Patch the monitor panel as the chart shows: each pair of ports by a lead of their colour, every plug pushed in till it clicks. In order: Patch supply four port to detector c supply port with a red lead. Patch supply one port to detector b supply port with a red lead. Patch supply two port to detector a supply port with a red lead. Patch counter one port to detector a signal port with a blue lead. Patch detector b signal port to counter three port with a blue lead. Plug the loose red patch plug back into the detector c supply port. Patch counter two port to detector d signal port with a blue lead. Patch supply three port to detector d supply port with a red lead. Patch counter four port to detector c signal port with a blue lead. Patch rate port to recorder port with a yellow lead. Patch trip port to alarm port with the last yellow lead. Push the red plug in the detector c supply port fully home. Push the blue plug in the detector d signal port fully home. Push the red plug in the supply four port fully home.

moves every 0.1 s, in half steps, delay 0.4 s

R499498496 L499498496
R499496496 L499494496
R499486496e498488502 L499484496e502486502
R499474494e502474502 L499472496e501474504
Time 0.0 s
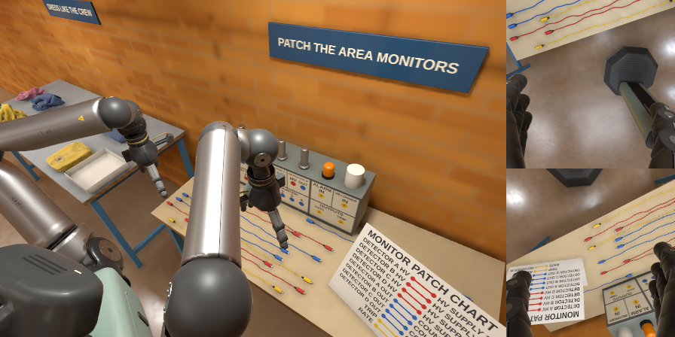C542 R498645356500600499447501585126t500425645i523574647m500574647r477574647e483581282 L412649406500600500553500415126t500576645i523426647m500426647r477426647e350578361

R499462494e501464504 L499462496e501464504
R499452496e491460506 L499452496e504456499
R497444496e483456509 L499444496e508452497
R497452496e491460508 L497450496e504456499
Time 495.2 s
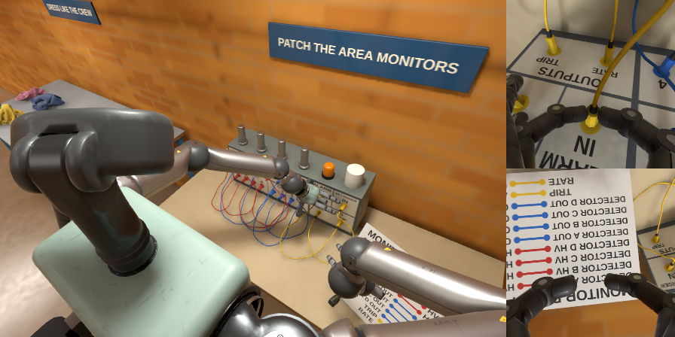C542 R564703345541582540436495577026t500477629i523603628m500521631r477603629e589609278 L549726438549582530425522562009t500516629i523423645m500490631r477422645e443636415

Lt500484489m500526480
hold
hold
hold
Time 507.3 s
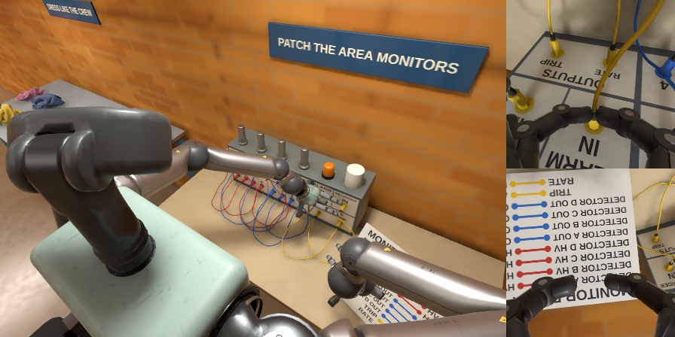C542 R564703345541582540436495577026t500477629i523603628m500521631r477603629e589609278 L549726437550582530426522563002t500514629i523414641m500495630r477414641e443635414

Li500501501r500502501
hold
hold
L508496511t500482488i500498499m500524480r500499499
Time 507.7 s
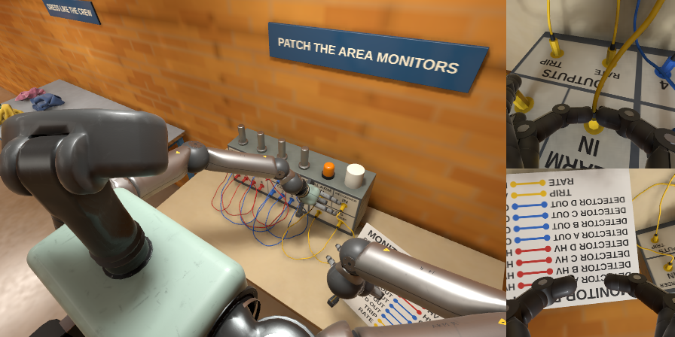C542 R564703345542582540436495577026t500477629i523603628m500521631r477603629e589609278 L549726437549582529426522563002t500514629i523422644m500494630r477420644e444636414

L498498498t500492494i500488494m500511491r500489494
L495498497t500503499i500486492m500492499r500483490
L497498496t500508501i500483489m500485501r500483490
L496494490t500509502i500487491m500484502r500487491e504492501
L494492487t500509503i500489491m500489502r500490492
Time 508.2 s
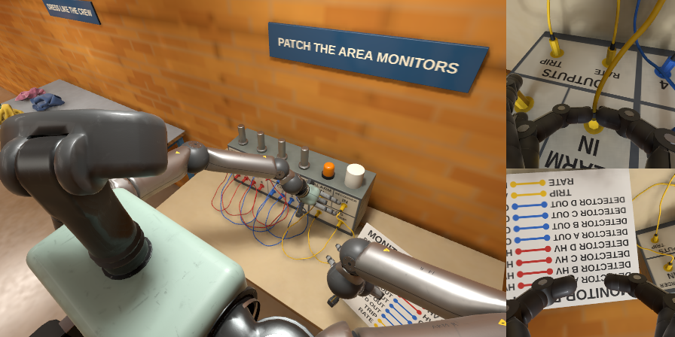C542 R564703345542582540436495577026t500477629i523603628m500521631r477603629e589609278 L549725437550582530426522563002t500514629i523422645m500495630r477422645e444636414

Lt500504500m500496500
L495498497t500501499
Lt500499499i500496496m500501500
Li500496496
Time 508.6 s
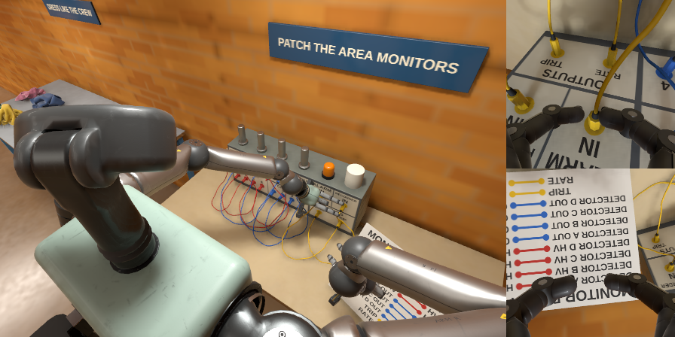C542 R565703346541582540436495577026t500477629i523603628m500521631r477603629e589609278 L549726436550581530426522563018t500519629i523404635m500484630r477403634e442635415

R496498501 L495496497t500501500m500499500
R493494505498500500500 L490484488
R488490514496498503500 L482470479
R484486525493496507500 L471456464i500496496
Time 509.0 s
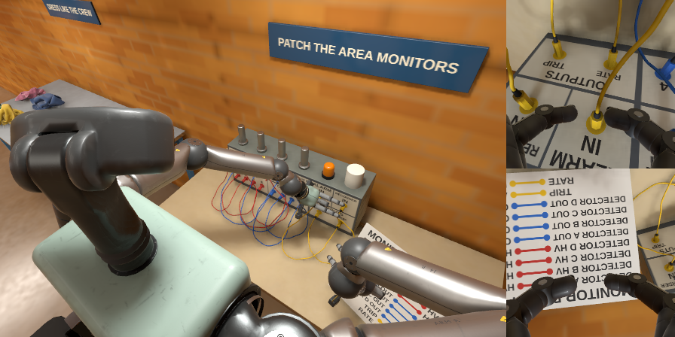C542 R564703346541582540436495577026t500477629i523603628m500521631r477603629e589609278 L548725435550581530426522563025t500522629i523402633m500480630r477398629e442635415

R480484534492494510500 L461448452
R475480545490492510500 L453446449498500502500
R471476554486490511500 L443444453499500504500
R470474558484488513500 L426444474496500511500i500496496e459462521
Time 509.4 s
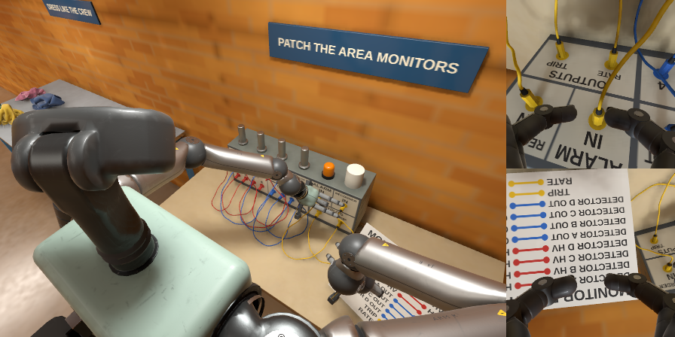C542 R564702347540583539436495576026t500477629i523603628m500521631r477603629e589608281 L547722433550581530426523563026t500523628i523402633m500479630r477397629e440633417

R468474560484488515500 L406450498491500518500e453454522
R468474560484488513500 L396452518488500522500e445452522
R468472560484490513500 L389456529488500524500e446456516
R466470563482490513500e473472564 L386456534486498527500i500496496e444454514
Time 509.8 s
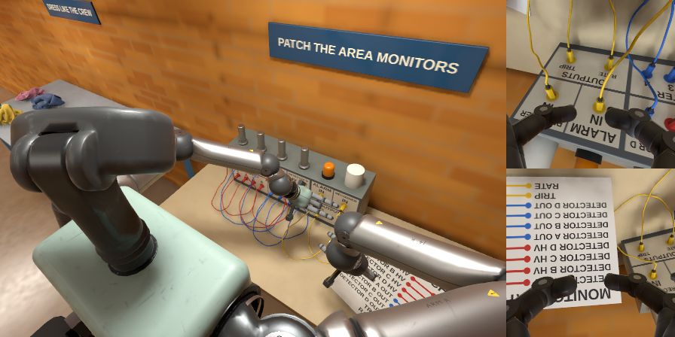C542 R559699356532588534432496573026t500477629i523603628m500521631r477603629e587604290 L537711423549582530426522563027t500523628i523402633m500479630r477397629e431629421

R468474560482488513500e465462567 L386460534484498527500e449458509
R471474558484488511500e462464563 L388458534486498527500e454442504
R472476552486490511500e464478559 L388458534486498527500e460418503
R475480543488492510500e464480551 L394458531486496527500i500496496e467410500
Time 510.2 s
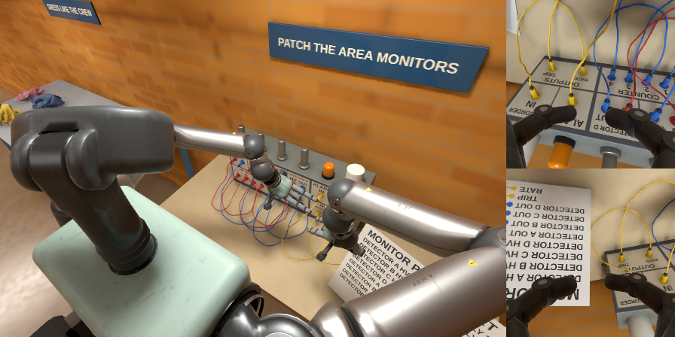C542 R553694370520595525426498567026t500477629i523603628m500521631r477603629e584598301 L516701425537590524423515562027t500523628i523402633m500479630r477397629e419619426

R482482534489494508500e465474545 L403460527486496525500e474416492
R488486522493496505500e471482533 L427470521489496518500e484438493
R492492514494498503500 L452480515494498511500e495458493
R497496507 L476490504497498507500i500496497e501476496
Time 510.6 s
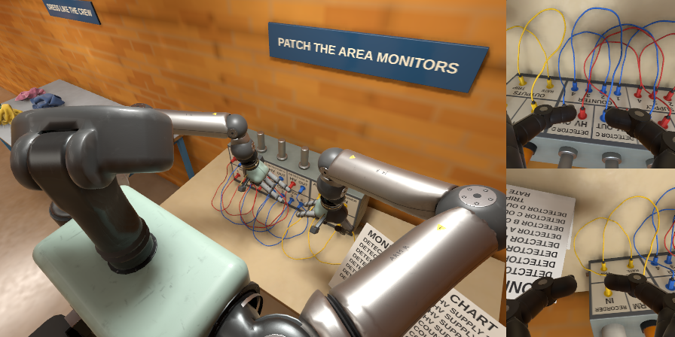C542 R546689382510599514421499561026t500477629i523603628m500521631r477603629e576591315 L492693433520597515421507561027t500523628i523403634m500479630r477397629e407606427

Le508492499
hold
Li500496496
hold
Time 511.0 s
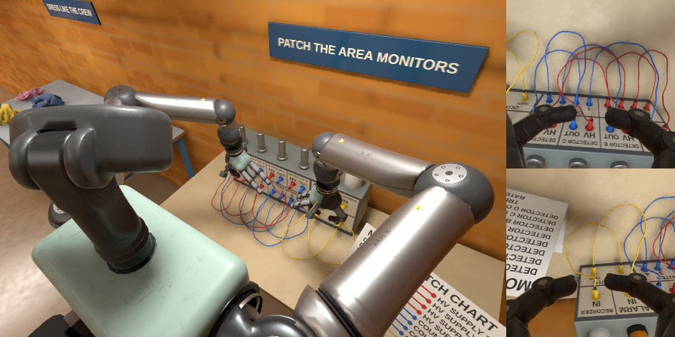C542 R543686388505600507419500559026t500477629i523603628m500521631r477603629e570587322 L475686438507599508419501559027t500523628i523403634m500479630r477397629e401592426

Li500496497
R501500496 Li500498498
R503500493 L502498498i500496497
hold
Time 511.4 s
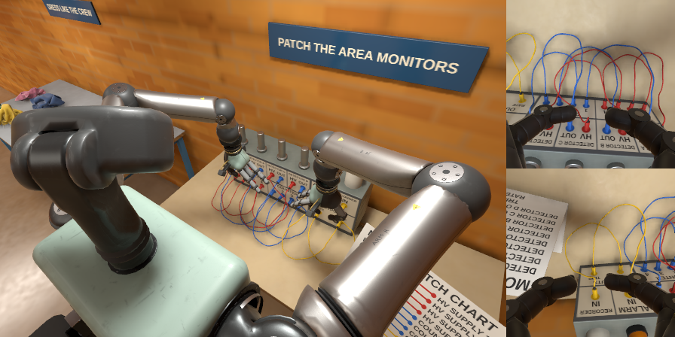C542 R543686389505600507419500559026t500477629i523603628m500521631r477603629e570587322 L474686438505600507419500558027t500523628i523400632m500479630r477397629e401591426

Li500499499
hold
Li500499499
B501503500
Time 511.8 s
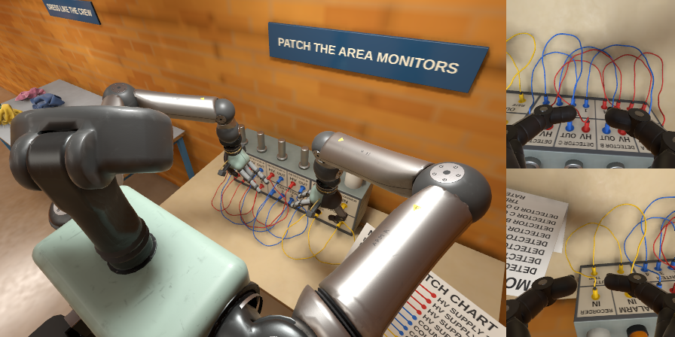C542 R543686389505600507419500559026t500477629i523603628m500521631r477603629e570587322 L474686438505600507418500558027t500523628i523398630m500479630r477397629e401591426

B504514500
L500498498 B507528500
B510541500
B512549500
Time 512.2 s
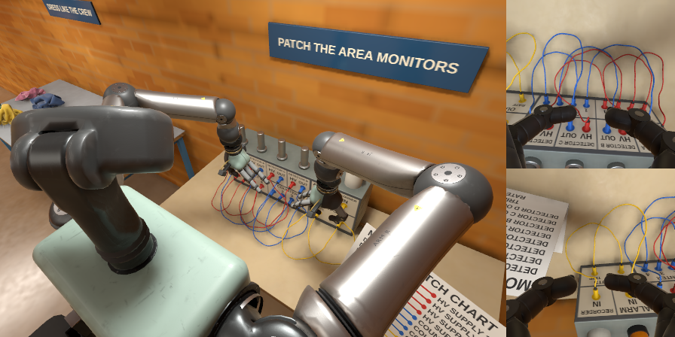C542 R543686388505600507419500559026t500477629i523603628m500521631r477603629e570587322 L474686438505600507418500558027t500523628i523399631m500479630r477397629e401591426

B513551501
B512549501
B509539500
B507528500
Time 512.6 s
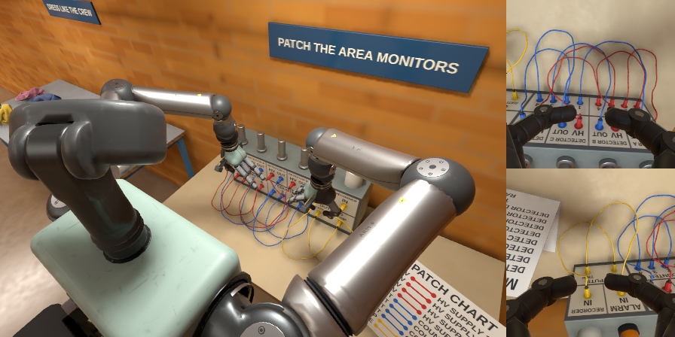C542 R538686396505600507419499559026t500477629i523603628m500521631r477603629e563588330 L469685445505600508419499558027t500523628i523399631m500479630r477397629e394591434

B503512500
R508498488
hold
L499498496
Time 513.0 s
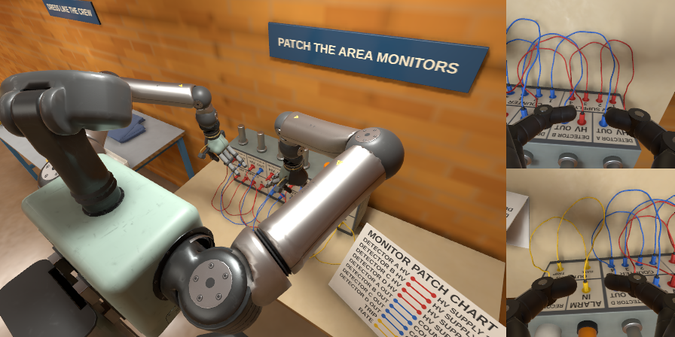C542 R521686415506600506419501558026t500477629i523603628m500521631r477603629e549587347 L452687464506600507418501558027t500523628i523399631m500479630r477397629e380591450

hold
hold
hold
hold
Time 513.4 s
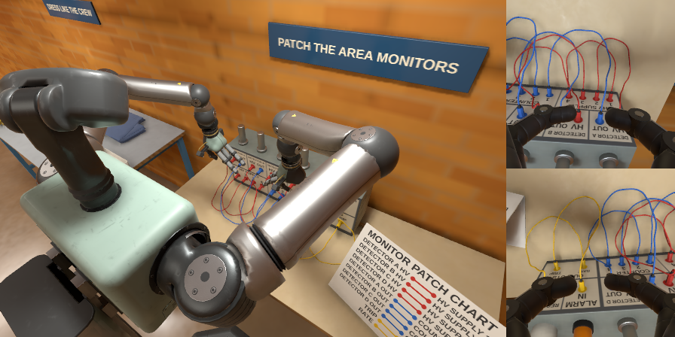C542 R521686415505600507419500559026t500477629i523603628m500521631r477603629e548587348 L452686464505600508419500558027t500523628i523399631m500479630r477397629e379591453

hold
hold
R509502507 L509502507
R518508523 L518508523
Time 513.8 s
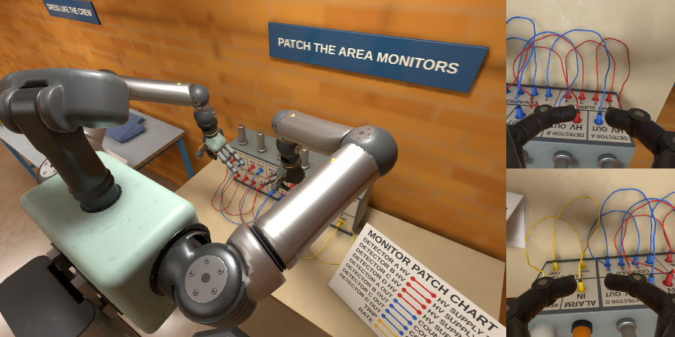C542 R520686416505600507419500558026t500477629i523603628m500521631r477603629e547587349 L451686465505600507418500558027t500523628i523399631m500479630r477397629e378591452

R532516541 L530516542
R542520556 L542520556
R552524564 L552522564
R556526567 L554524568
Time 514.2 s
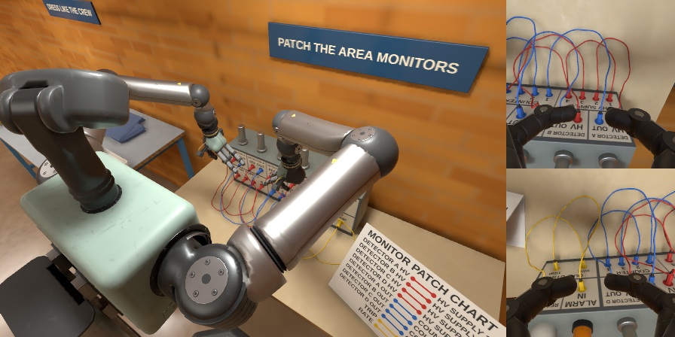C542 R521686416505600507419500558026t500477629i523603628m500521631r477603629e547588349 L452686465505600507418500558027t500523628i523399631m500479630r477397629e379591453

R554524564 L552522566
R544520555 L544518555e579518488
R531512539 L531512539502502500500
R518506523 L521506525
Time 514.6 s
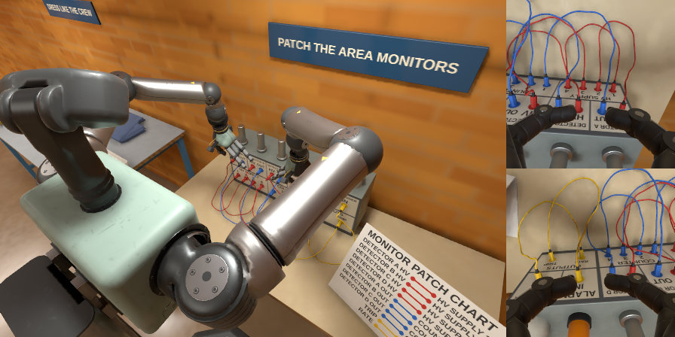C542 R529691428505600506419500558026t500477629i523603628m500521631r477603629e543592356 L461691477505600507418500558027t500523628i523399631m500479630r477397629e390594453

R510502508 L508502509
R502500500502500500500 L502498500
hold
hold
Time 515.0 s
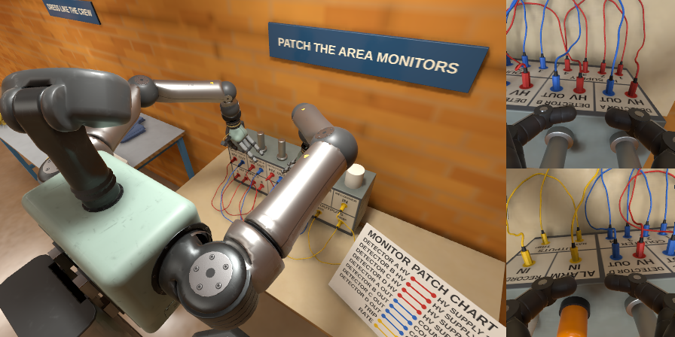C542 R540696441505600506419500558026t500477629i523603628m500521631r477603629e535598365 L471696490505600507419500558027t500523628i523399631m500479630r477397629e405598451

hold
hold
L497500496
L495500497
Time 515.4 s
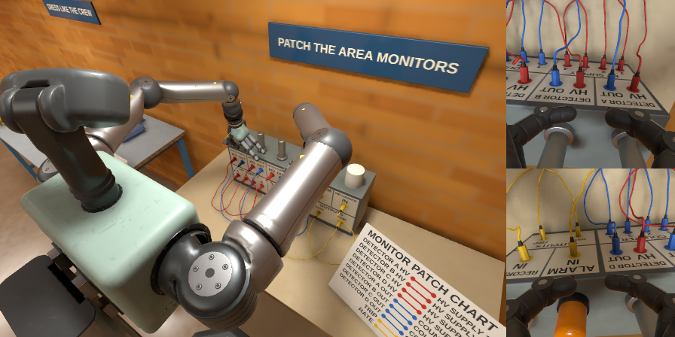C542 R541696443505600507419500558026t500477629i523603628m500521631r477603629e533599366 L472696492505600507419500559027t500523628i523399631m500479630r477397629e407599451

hold
hold
hold
R498496478502500498500 L507506483503500495500t500497500m500503500
R495494458504500497500e535482468 L516514465508500488500t500498500m500503499
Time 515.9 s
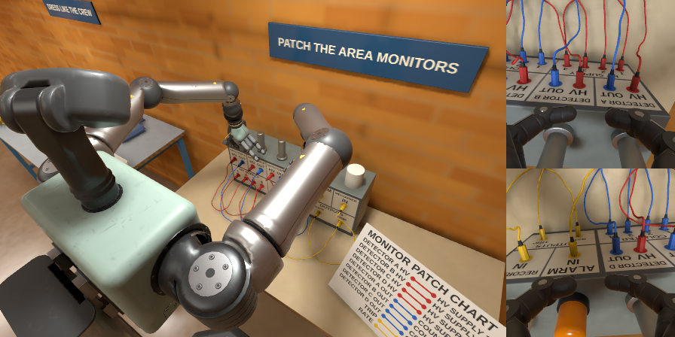C542 R541696443505600507419500558026t500477629i523603628m500521631r477603629e533599366 L472696492505600507419500559027t500523628i523399631m500479630r477397629e407599451

R492488432507500495500e557472441 L529526442515502481500t500492497i500501500m500512494r500504503
R488484411511500492500e568476423 L540534426522504476500t500498500i500498498m500502500r500501500
R488484397513500492500e568482413 L548540413525502471500t500499500i500498498m500502500
R487484391513500492500e559484410 L553544410525502467500t500493497i500499499m500511496r500502502
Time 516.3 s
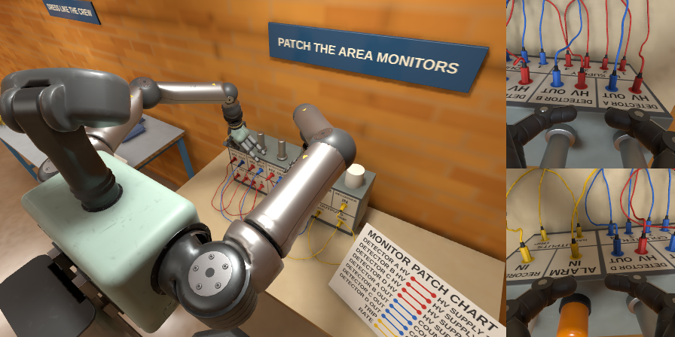C542 R540696440506599508419500558026t500477629i523603628m500521631r477603629e535598365 L473698490508599509419501559025t500522628i523399631m500480630r477397629e406599451

R486484387513500492500e551484408 L555550417523502468500t500500501i500497497m500499502r500498499
R485484389511500492500e541486412 L554552436519500470500t500496499i500498498m500505499r500500501
R484486397511500492500e533488419 L550550473514500477500t500502502m500493504r500498498
R486488409509500492500 L542544509508500488500
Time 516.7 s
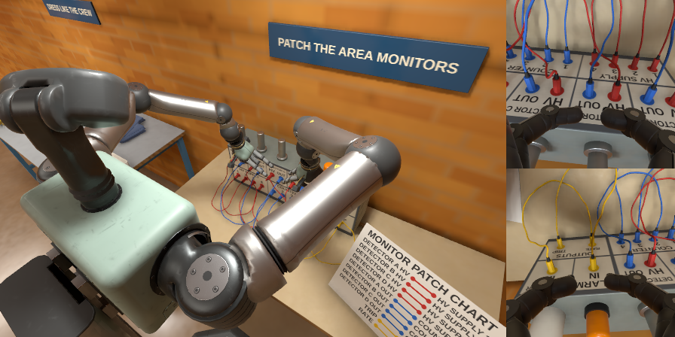C542 R538693421512598516419500559026t500477629i523603628m500521631r477603629e549592348 L482705475526593524421506560016t500519628i523401632m500485629r477399630e397604453

R490490433505500495500 L529534525503502495500i500497498
R492494453504500497500 L519524525502502498500r500496496
R494496479 L509510515i500496496r500496496
Li500497497
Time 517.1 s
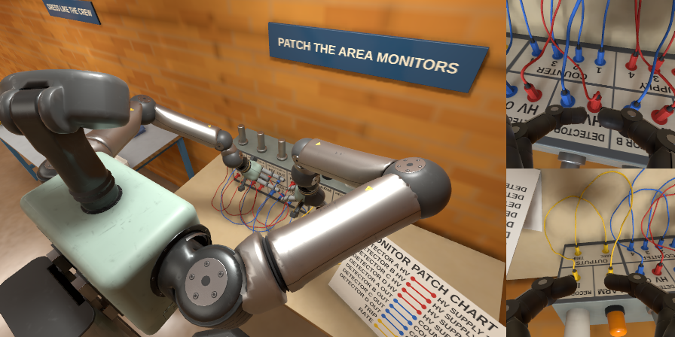C542 R536690399518595526419499559026t500477629i523603628m500521631r477603629e559589328 L494716465542584535422513561011t500516628i523402633m500487629r477399630e398614453

hold
hold
hold
hold
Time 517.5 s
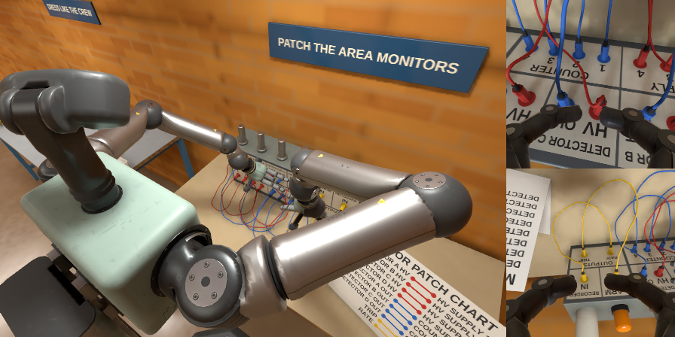C542 R535689391520594528419499559026t500477629i523603628m500521631r477603629e562589319 L498720469543583536423514562016t500518629i523400631m500484631r477401632e402619452

R496498501 L498498500r500496496
hold
hold
Lr500496496
hold
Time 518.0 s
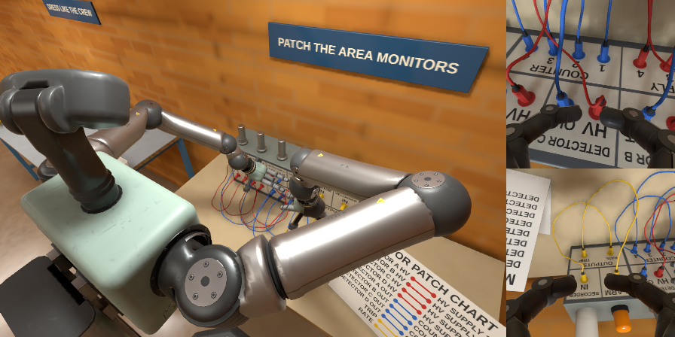C542 R535689391520594528419499559026t500477629i523603628m500521631r477603629e562589319 L498720469544583536423514562016t500518629i523398629m500484631r477401632e402619452

L498500498
L501506504r500496496
L502512512
L504516513
L504516511
L503516508r500496496e515506495
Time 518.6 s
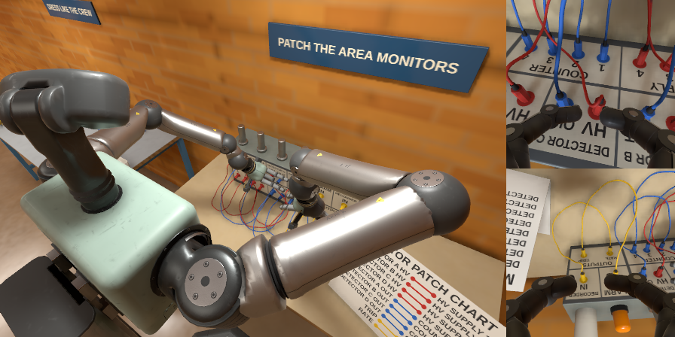C542 R534689391520594528419499559026t500477629i523603628m500521631r477603629e562589320 L498720469544583536423514562016t500518629i523398629m500484631r477402633e402619452

L503512504
L500504502
L498502498
Lr500496496
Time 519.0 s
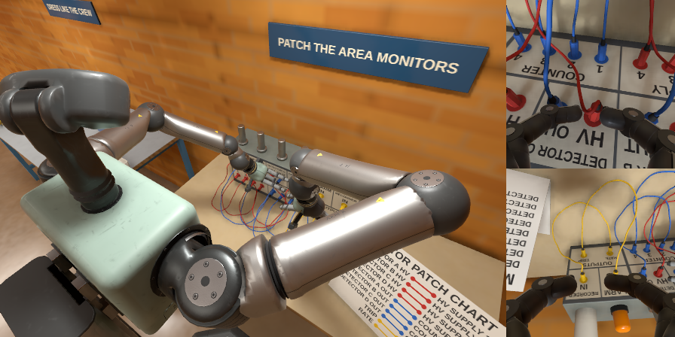C542 R534689391520594528419499559026t500477629i523603628m500521631r477603629e562589320 L499724472543583536423514562016t500518629i523398629m500484631r477402633e404621451

Lm500499500
Lt500498500m500502500r500495496
Lt500495500m500505500
Lt500500501
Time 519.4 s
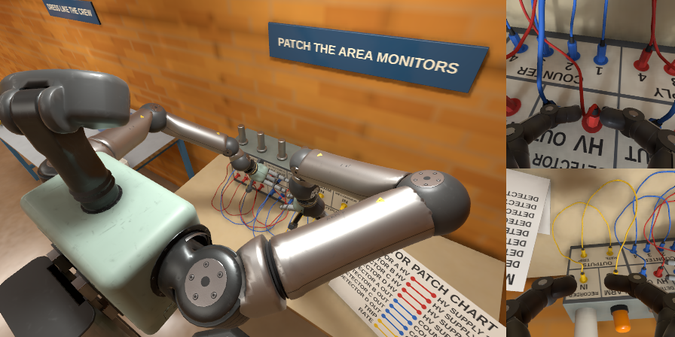C542 R534689391520594528419499559026t500477629i523603628m500521631r477603629e562589320 L499726473544583536423514562017t500518629i523398629m500484631r477402633e405621451

Lt500501500m500505500
Lm500506500
Lm500506499
Lm500506499
Lm500506499
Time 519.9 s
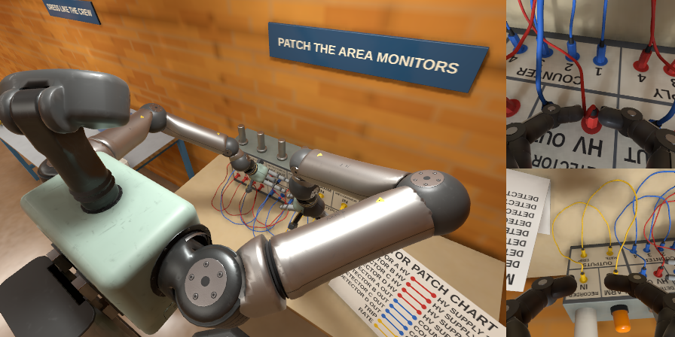C542 R534689391520594528419499559026t500477629i523603628m500521631r477603629e562589320 L499726473543583536423514562013t500516629i523398629m500486631r477399631e405621451

Lm500506500
Lm500506499
Lt500497499m500503498
Lt500494498i500502502m500506496r500501500
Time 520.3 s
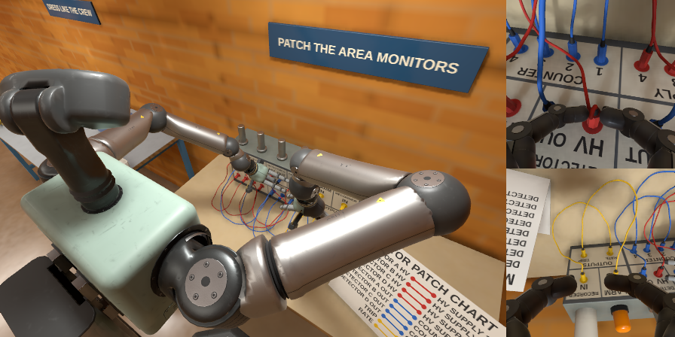C542 R534689391520594528419499559026t500477629i523603628m500521631r477603629e562589320 L500726473544583536423514562009t500518629i523398629m500491631r477398630e405621451

Lt500492497i500506505m500509494r500504503
Lt500492496m500510493r500507506
Li500506505r500506505
Li500506505m500511493r500504503
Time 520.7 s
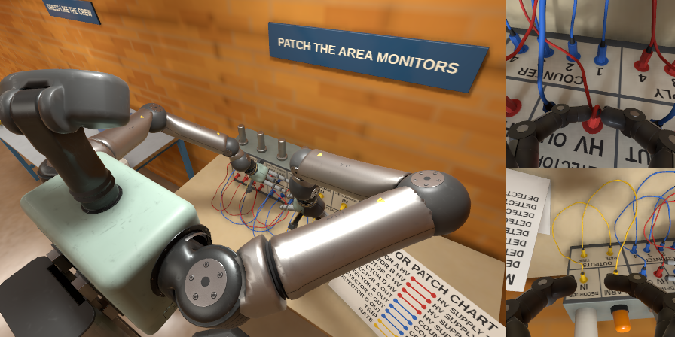C542 R534689391520594528419499559026t500477629i523603628m500521631r477603629e562589320 L500726473544583536423514562008t500519630i523398629m500493632r477398630e405621451

Li500507505r500504503
Li500507505
Li500506504
Lt500490495i500505503m500514491
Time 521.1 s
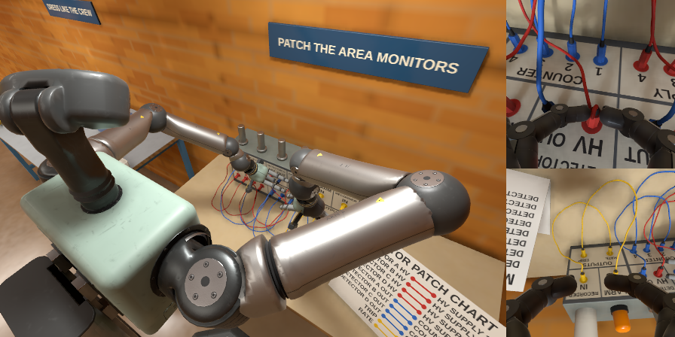C542 R534689391520594528419499559026t500477629i523603628m500521631r477603629e562589320 L499726473543583536423514562008t500518630i523403634m500492632r477406637e405621451

Lt500485491i500502501m500522484r500499499
L500498498t500479486i500501501m500529474
L504498499i500503501m500530474r500500499
L508496499t500479486i500502501r500499499
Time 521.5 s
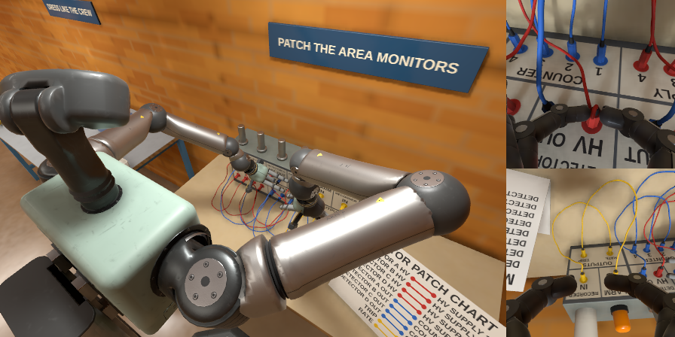C542 R534689391520594528419499559026t500477629i523603628m500521631r477603629e562589320 L499726473543583536423514562008t500518630i523411640m500492632r477410639e405621451

L511494502i500501500r500498499
L514494508t500478485i500503501m500530473
L516494511r500497498
L517494515i500504502
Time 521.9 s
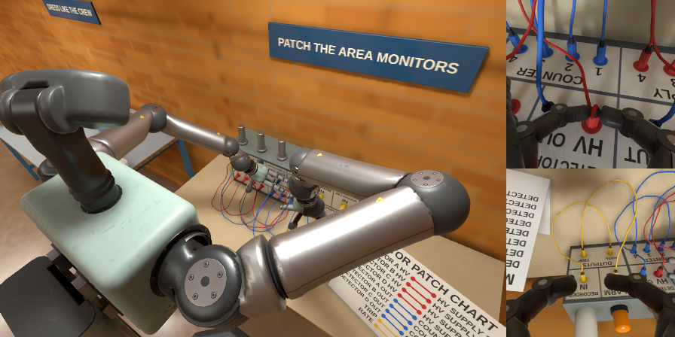C542 R534688391520594528419499559026t500477629i523603628m500521631r477603629e562589320 L499726473543583536423513562008t500518630i523413641m500492632r477413641e405622451

Li500504502
hold
hold
hold
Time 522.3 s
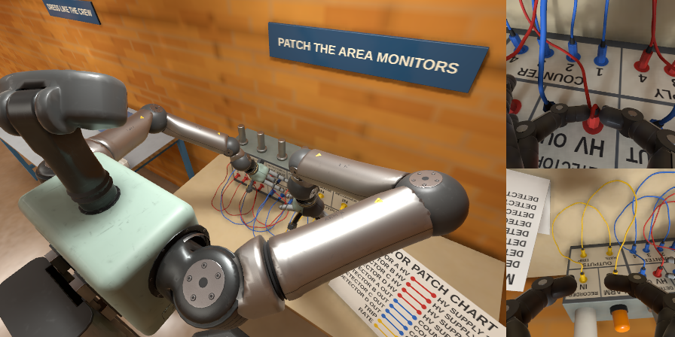C542 R534688391520594528419500559026t500477629i523603628m500521631r477603629e562589320 L500726473543583535423513562008t500518630i523418643m500492632r477412641e406622450

L503496504t500478485m500530474r500496498
L495498497t500483489i500494497m500523482r500496497
L495498495t500492495i500486492m500506493r500490492
Lt500500498i500482489m500493498r500492494
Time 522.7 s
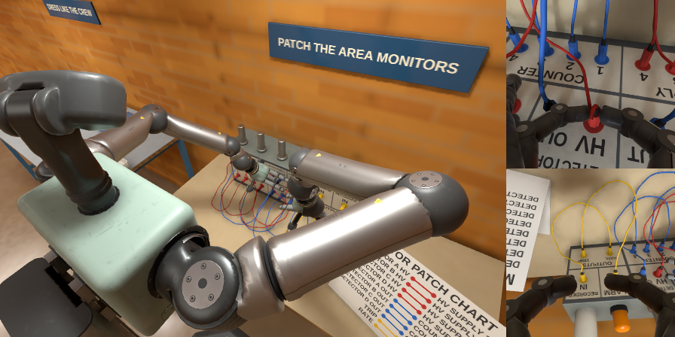C542 R534688391520594528419500559026t500477629i523603628m500521631r477603629e562589320 L500726473543583536423513562008t500518630i523421645m500492632r477414642e407622450

L496492490t500501499i500484489m500490499r500487490
L493484485t500501499i500488491m500490500r500491493
L491478485i500492494m500493500
L490478488m500498500
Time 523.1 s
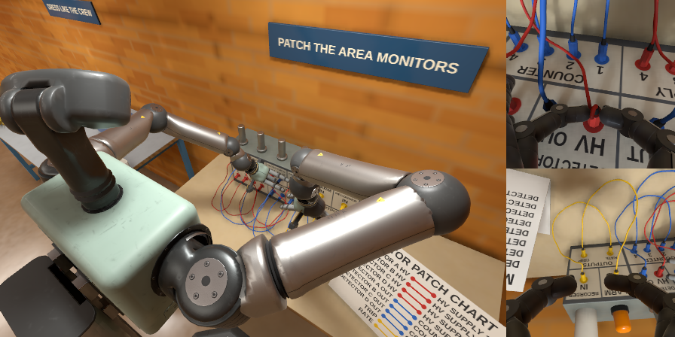C542 R535689392519594528419499559026t500477629i523603628m500521631r477603629e562589320 L500726473543583536423514562008t500518630i523413641m500492631r477408637e406622451

L492480489m500501500
L494484491
L495490495
hold
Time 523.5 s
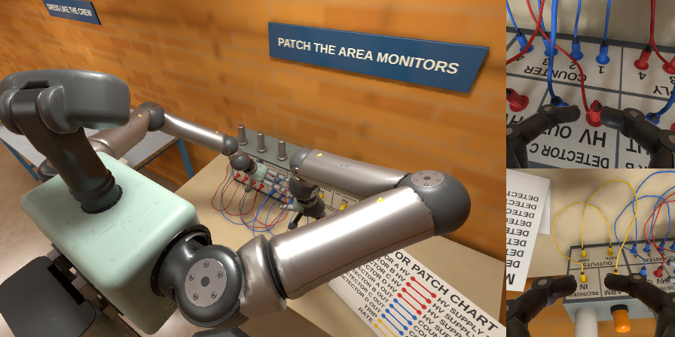C542 R534688391520594528419499559026t500477629i523603628m500521631r477603629e562589320 L499723471544583536423514562019t500518629i523398629m500482630r477398630e404620451

hold
hold
L497484492497500505500t500504500m500496500
L496470487492500512500
